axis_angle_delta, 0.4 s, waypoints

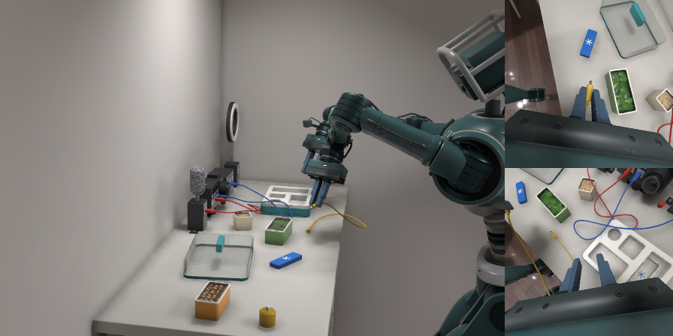R 579 -134 145, 19 51 -84, 93 -36 -1, 29. L 467 110 122, 10 56 -82, 98 -19 -1, 11. Base. Camera -105 1788 666, 41 -88 -25, -90 -42 2

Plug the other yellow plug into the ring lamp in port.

right position: -4.3 8.0 -2.4; rotation: 0.11 -0.02 0.99 15.7
left position: -0.1 4.4 1.3; rotation: -0.01 0.00 -1.00 16.7; gripper: 0.0
